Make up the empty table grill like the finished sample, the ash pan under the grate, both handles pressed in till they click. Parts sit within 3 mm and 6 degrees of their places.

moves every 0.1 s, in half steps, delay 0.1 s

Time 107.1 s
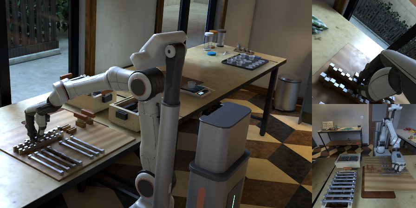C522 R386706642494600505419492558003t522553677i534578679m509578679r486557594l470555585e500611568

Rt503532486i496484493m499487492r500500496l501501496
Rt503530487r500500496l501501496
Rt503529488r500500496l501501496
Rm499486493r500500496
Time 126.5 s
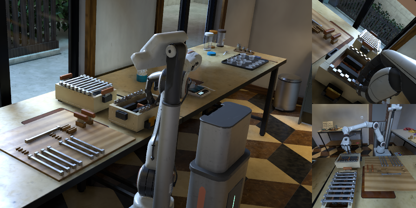C522 R512681715489599505418488555011t522550677i534582678m507582678r486561579l469560572e524620598

R461470480i500501500m501502500r500497509l501497507
R435484470500500497500t499500500i500501500m501502500r500498506l501498505
R418494459m501502500r500496506l501498508
R406500454500500497500m501501500r500497505
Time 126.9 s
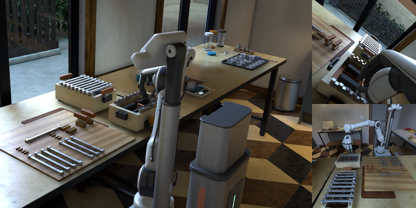C522 R499678710491599505417489555013t521549677i534584678m508584678r486558587l469557579e519616591

R404502454497500497500i500501500l501499505
R401506451r500500503l500500502
R402508453500500497500r500501502l500499502
R402510453r500501502
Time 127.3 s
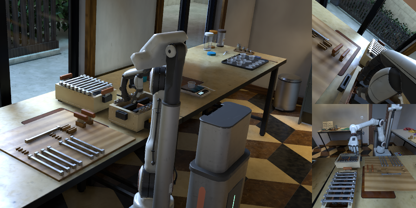C522 R478679700493600504417492556014t521549677i534584678m509584678r486556592l469556584e514613581

R403510451500500500500
R405512453499500499500r500501501l501500500
R402512453
R403514454500500500500
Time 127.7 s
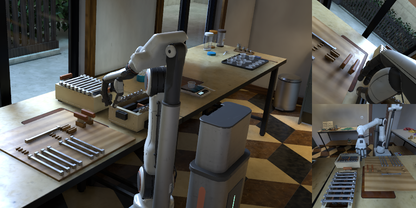C522 R456682690495600503417494556014t521549677i534584678m509584678r486557593l470555585e511611573

R406514454500500500500
R405514453499500499500
R402516453
R403520454500500500500
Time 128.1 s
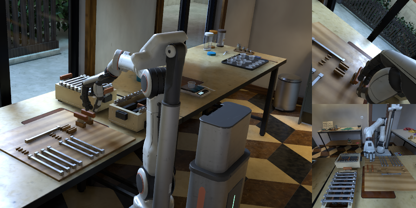C522 R435686680497600502417496556014t521549677i534584678m509584678r486557593l470555585e508611571

R403520454500502500500
R405520455500502500500
R406520454500500500500
R408522455500500500500
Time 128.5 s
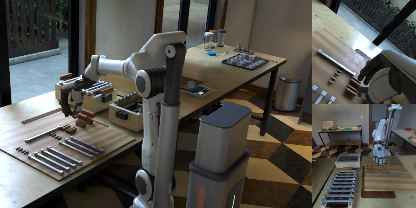C522 R413691670499600501418498557014t521549677i534584678m509584678r486557593l470555585e504612572

R409524457499500499500
R414526458
R422526463
R442528471
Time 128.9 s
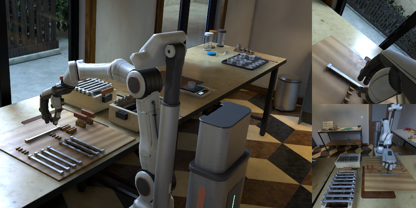C522 R394697662500600501418500557014t521549677i534584678m509584678r486557593l470555585e496613575

R464524483500500500500
R483514492
hold
hold
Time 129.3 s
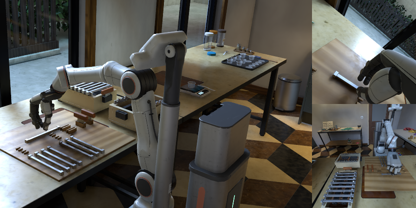C522 R389700659501600501418500557014t521549677i534584678m509584678r486557593l470555585e493614577

hold
hold
hold
R504498501
hold
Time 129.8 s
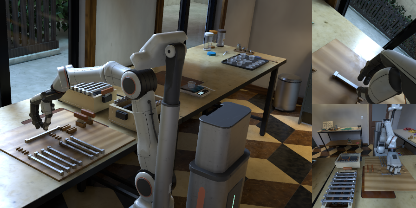C522 R389700659500600501418500557014t521549677i534584678m509584678r486557593l470555585e494614577

R504498501
hold
hold
hold
R501516499
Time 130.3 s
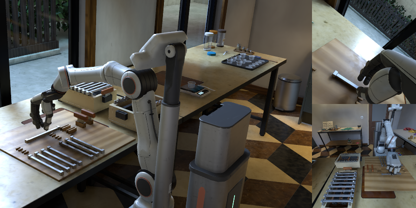C522 R389700660500600501418500557014t521549677i534584678m509584678r486557593l470555585e494614577

R500532497
R500538497
R501530499
R503516500
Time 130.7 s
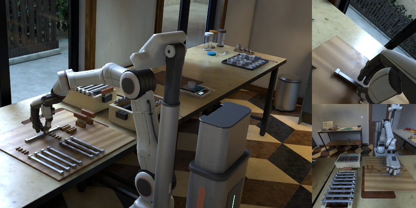C522 R389707659501600500418500557014t521549677i534584678m509584678r486557593l470555585e492615578

hold
hold
hold
R501500499t500505500i500496500m500496500
hold
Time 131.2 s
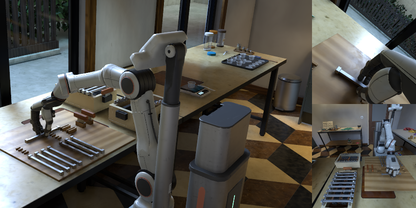C522 R389708660500600501418500557014t521549677i534584678m509584678r486557593l470555585e492615578

Rt500505500m500495500
Rt500505500i499496500m500501500
Rt501505498i499499499m500499499
Rt501511496i499496498m500496497r499501497l500501497
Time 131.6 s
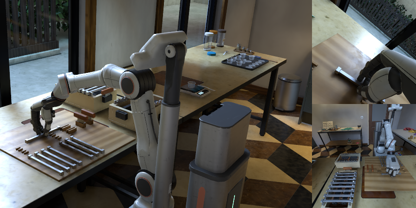C522 R389708659500600500418500557008t521552677i534581678m509582678r486557593l470555585e492615578

Rt502517494i498493498m499492497r499500496l501500496
Rt502517494i498493498r500500496l501501496
Rr500500496l501501496
Ri499493497m500493497r500501496
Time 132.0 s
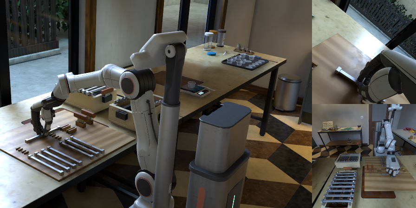C522 R389708659500600500418500557005t521554676i533580678m508581677r486557589l470556580e492615578

Rr500501496l500501497
Rr500501496l500501497
R503496500
R503476500r500501496l500501497
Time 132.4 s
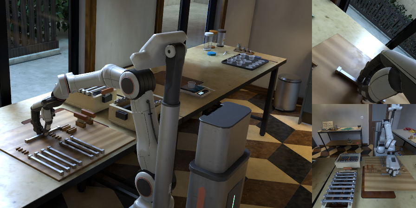C522 R389708659500600501418500557005t521554676i533581677m509581677r486558584l470558576e492615578

R503452500
R513438507501506501500r499501497l500501497
R527440515500514500500
R548448525499524501500r499502498
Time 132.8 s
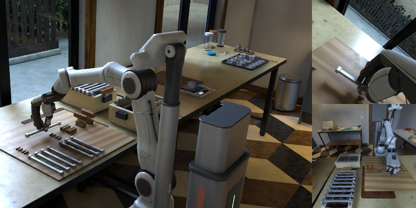C522 R391699660500600501420499560005t521554676i533581677m509581677r486559580l469559573e496613575

R562454533500530500500
R572460537500534500500
R576466538500536497500
R576470538500538497500
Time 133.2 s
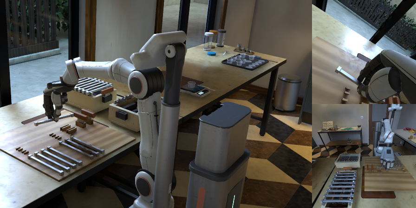C522 R405690668499600500436499577005t521554676i533581677m509581677r485560579l469559572e502612571

R574472538501536499500
R575474540501536499500
R575476540500538497500
R575480540500538497500
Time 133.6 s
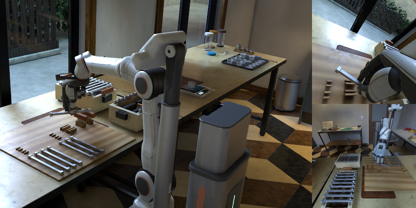C522 R421684676499600500460499591005t521554676i533581677m509581678r485560579l469559572e506611568

R575480540500536497500
R575480540500536497500
R575482540501536496500
R574484538501536496500
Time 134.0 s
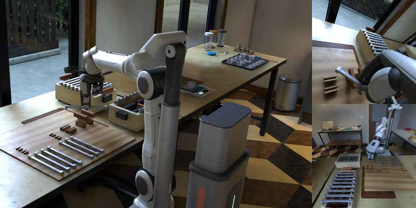C522 R438681684499600500487500599005t521554676i533581677m509581677r485560579l469559572e507611568

R574486538500536497500t501515495m499492497r500501500
R574486538500538497500
R575488540500538497500
R574490538500536497500
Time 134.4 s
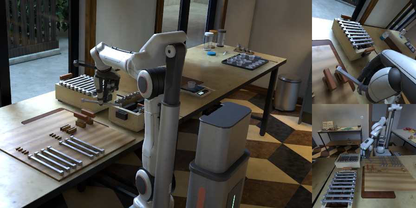C522 R454678693499600500515501599005t521554676i533581677m508580678r486561579l469559572e507611571

R575492540500536497500
R575492540501536499500
R574496538500536497500
R568500536500534497500
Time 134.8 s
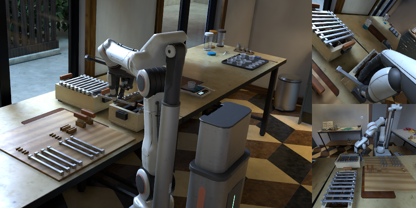C522 R470676701499600500541501591005t521554676i533581677m508580678r486561579l469559572e506612576

R556508530500528497500
R539518520500520497500
R522524509500510497500
R510516504501504499500
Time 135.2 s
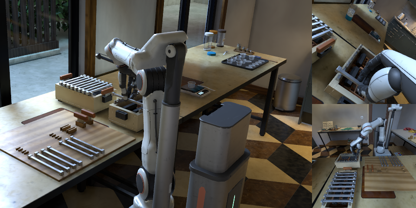C522 R481679707499600499557501582005t521554676i533581677m508580678r486561579l469559572e505613581

R503504500501502499500
hold
hold
hold
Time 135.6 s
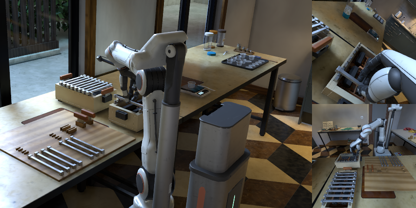C522 R482680707500600500558500581005t521554676i533581677m508580678r486561579l469559572e505614582

hold
R500498497
hold
R500498497
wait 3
R499498499503498497500
R497500500507496493500
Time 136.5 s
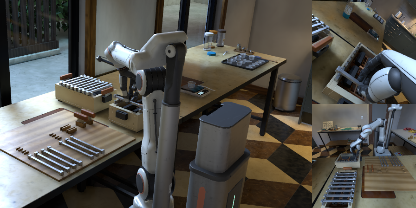C522 R481681707501600500558500581005t521554676i533581677m508580678r486561579l469559572e505613581

R499500499505496494500
R500500497
R501502499t500515495m500492496
R501506499
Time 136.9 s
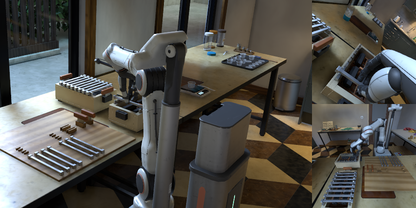C522 R481681707504600503556496583005t521554676i533581677m508580678r486561579l469559572e505613580

R501508499
R500506497
R500506497
R501506499
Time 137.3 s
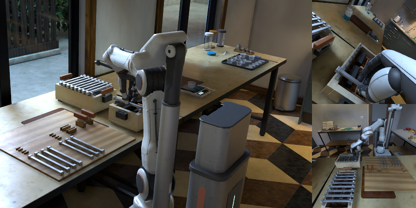C522 R481683707504600503556496583005t521554676i533581677m509580678r486561579l469559572e505613580

R501506499
R500506500
hold
hold
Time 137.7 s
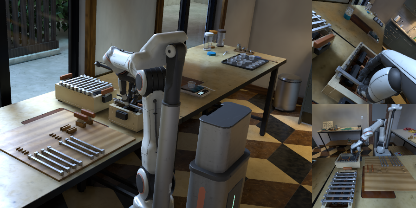C522 R481685707504600503556496583005t521554676i533581677m509580678r486561579l469559572e504613581

R500498497
hold
R501498499t500511496i499495498m499494497
R503498500t500504499i500498499m500498499
R503498503t500499500i500501500m500501500
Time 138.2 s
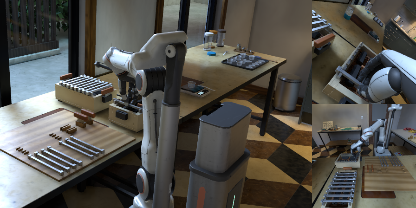C522 R481685707504600503556496583006t521554676i533581677m509580677r486561579l469559572e504613581

R503498503t500499500m500501500
R503494503t500499500i500502500m500502500
R503476500t500499500i500503500m500503500
R501458499i500501500m500502500
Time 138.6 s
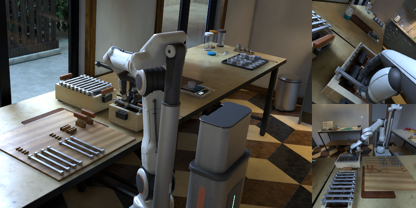C522 R482683708504600503556496583011t520551677i534583677m509583678r486561579l469559572e504613581

R494456486t500499499m500501500r500499501l500499501
R485468472t501498500r500496504l501498505
R473484453i500501500m500501500r500497509l500498504
R461496436499500501500r500500507l501498507
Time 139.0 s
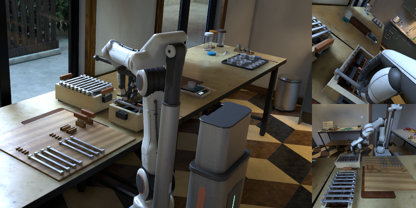C522 R478676702504600503556495582013t521549676i533583677m509584678r486558584l469557576e505612577

R452508423r500500504
R450514416499502501500r500500503l501500504
R449520414r500500503l501500502
R449524414496500502500r500500503l500500502
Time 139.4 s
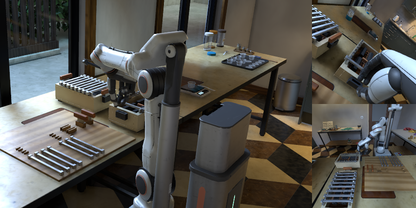C522 R467679685503600504557496582014t521549677i534584677m509585678r486558590l469556581e508611567

R449528414r500500503l500500502
R447528416496500502500l500500502
R450530418497502503500r500499502
R450532418l501499501
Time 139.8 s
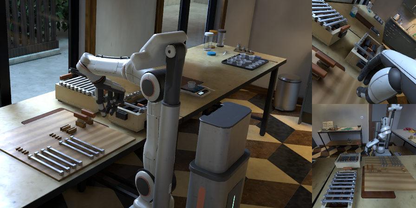C522 R456686667502600503558497582014t521549677i534584677m509585678r486558593l469556584e511610562

R450536418496500502500
R452538420494500503500
R456540427
R462540438
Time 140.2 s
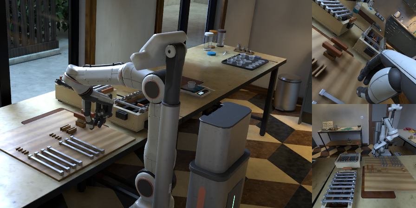C522 R445694650501600502558498582014t521549677i534584677m509585678r486557594l470555584e512610560

R471538454
R483532471
R491518486
R498506496
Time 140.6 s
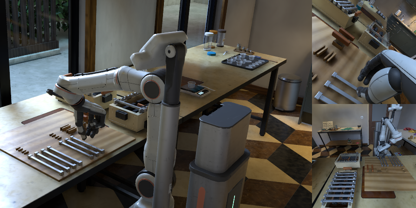C522 R440700643501600501558499582014t521549677i534584677m509585678r486557594l470555584e510610561

hold
hold
hold
hold
R501498501
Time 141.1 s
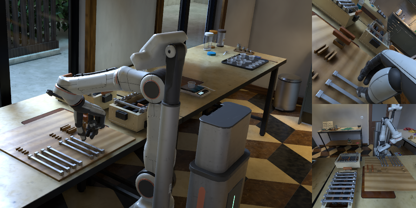C522 R440700643500600500558500582014t521549677i534584677m509585678r486557594l470555584e510610561

hold
R501500501
R501500501
hold
R500502500
R500516500
R503532500
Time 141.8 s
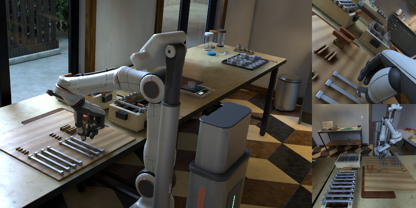C522 R440702643500600500558500582014t521549677i534584677m509585678r486557594l470555584e510610561

R503536500500502500500
R501532499
R501518499
Rt500499500
